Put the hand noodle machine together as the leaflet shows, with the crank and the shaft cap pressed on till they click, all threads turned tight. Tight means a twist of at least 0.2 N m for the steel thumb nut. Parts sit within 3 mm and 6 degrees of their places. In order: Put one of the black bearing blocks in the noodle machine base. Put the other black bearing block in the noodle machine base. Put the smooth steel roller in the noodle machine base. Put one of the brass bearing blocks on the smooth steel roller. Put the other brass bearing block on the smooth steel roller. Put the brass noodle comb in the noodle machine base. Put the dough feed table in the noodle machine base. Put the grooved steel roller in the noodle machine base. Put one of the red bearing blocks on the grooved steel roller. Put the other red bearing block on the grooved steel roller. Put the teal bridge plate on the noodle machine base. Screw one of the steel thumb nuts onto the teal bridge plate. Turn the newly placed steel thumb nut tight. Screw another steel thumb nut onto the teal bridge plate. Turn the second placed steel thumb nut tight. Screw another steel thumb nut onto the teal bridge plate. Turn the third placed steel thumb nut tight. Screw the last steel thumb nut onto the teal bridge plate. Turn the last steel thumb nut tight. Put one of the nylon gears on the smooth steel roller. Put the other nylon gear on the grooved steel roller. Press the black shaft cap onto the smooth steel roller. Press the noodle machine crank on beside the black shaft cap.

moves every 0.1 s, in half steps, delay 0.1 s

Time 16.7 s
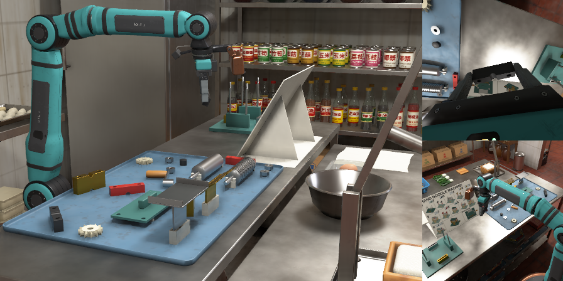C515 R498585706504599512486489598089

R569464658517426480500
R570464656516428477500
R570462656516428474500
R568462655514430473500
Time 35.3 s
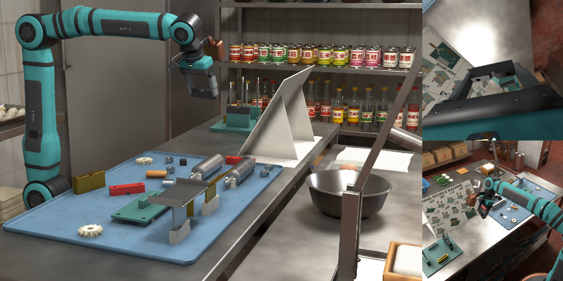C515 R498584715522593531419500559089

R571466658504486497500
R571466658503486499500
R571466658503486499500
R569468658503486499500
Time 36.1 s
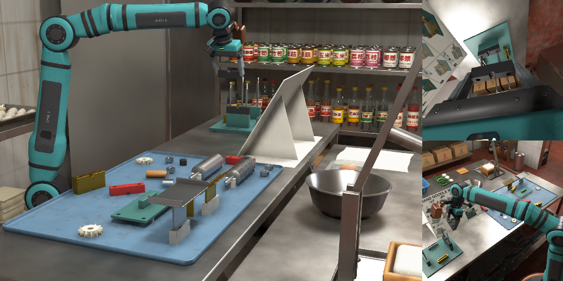C515 R521574766518592535411500546089

R569466658504484497500
R570466656504486497500
R569470653504486497500
R564494641503488499500
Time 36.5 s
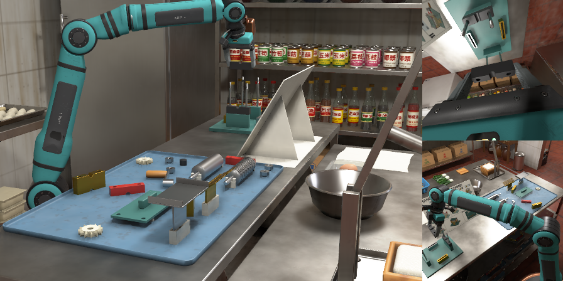C515 R532569791516591538408500538089

R554522622503488499500
R536546582
R519554546
R507540517
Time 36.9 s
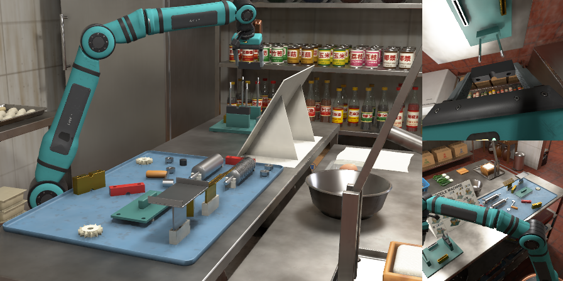C515 R541573810513591539406500533089

hold
R500506500
R498500499
hold
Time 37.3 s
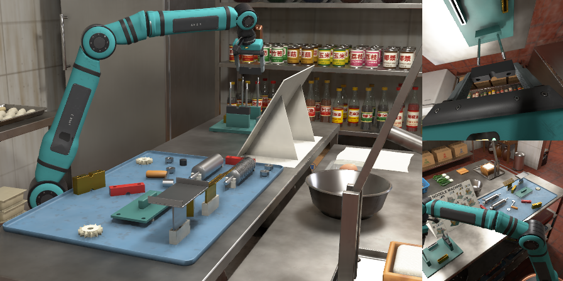C515 R541577811514591540405500533089

hold
hold
hold
R496496495
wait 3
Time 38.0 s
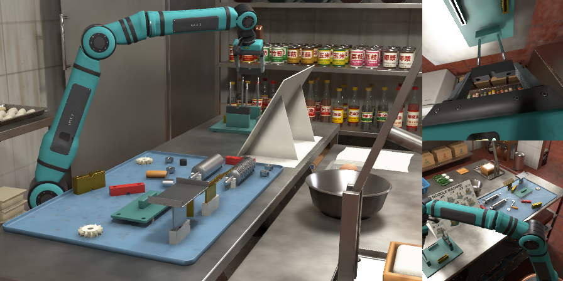C515 R541578811514591540405500533089

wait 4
R496504498
R496512498
R496520498
R496522500
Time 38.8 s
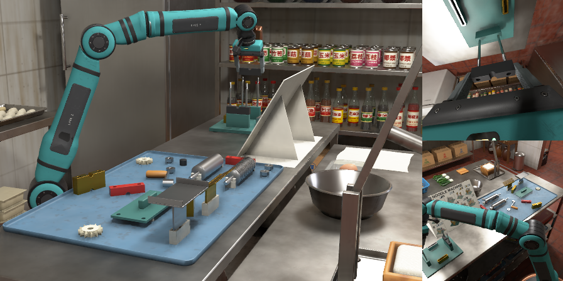C515 R541579810514591540405500533089

R496516500
hold
hold
hold
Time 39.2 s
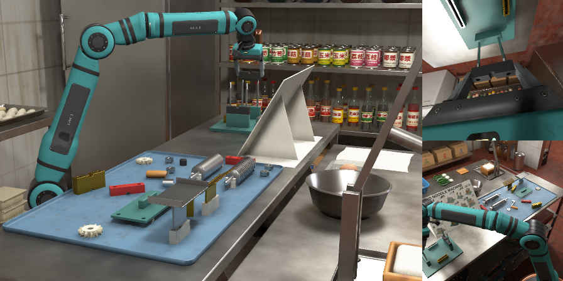C515 R541582810514591540405500533089

hold
R498514499
R498534499
R498558499
R496572498
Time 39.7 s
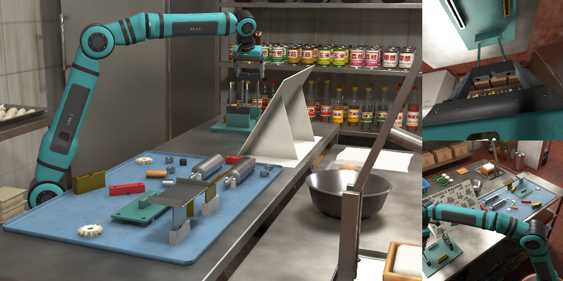C515 R541584810514591540405500533089

R496582498
R496584498
R496580498
R498574499
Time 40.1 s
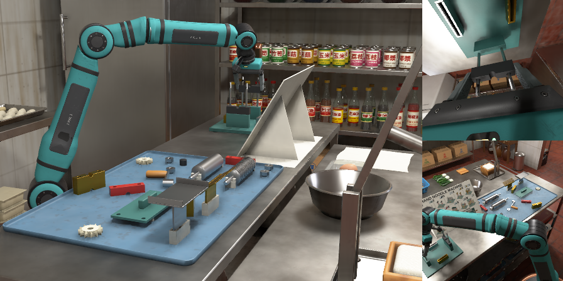C515 R541597810514591540405500533089

R498558499
R496542498
R496524498
hold
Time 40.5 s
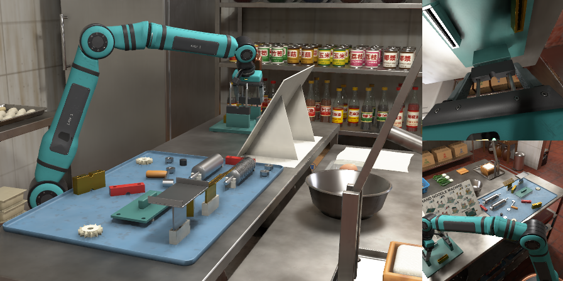C515 R541608810514591540405500533089

hold
hold
hold
hold
R497498501500500500510
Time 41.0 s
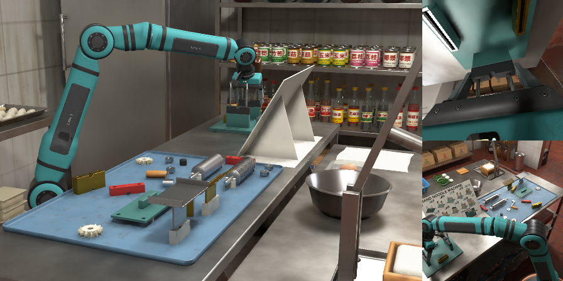C515 R541610810514591540405500533089

R497498501500500500507
hold
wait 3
R496476498
R496450498
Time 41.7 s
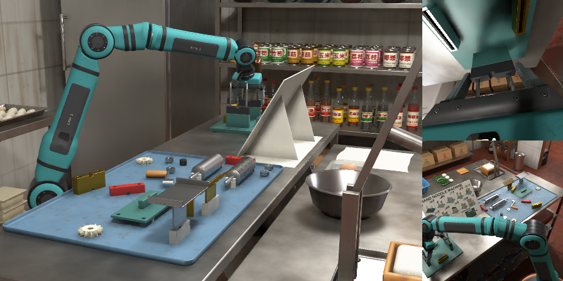C515 R541610810514591540405500533096

R496416498
R497392496
R496378487
R491372469500500500497
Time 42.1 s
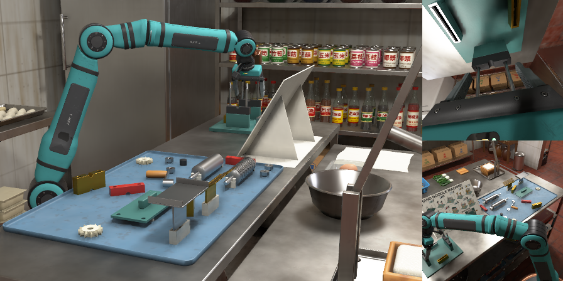C515 R541600810514591540405500533096

R483382437497500501500
R476402407495500502497
R468436375491500504500
R464468355489502503497
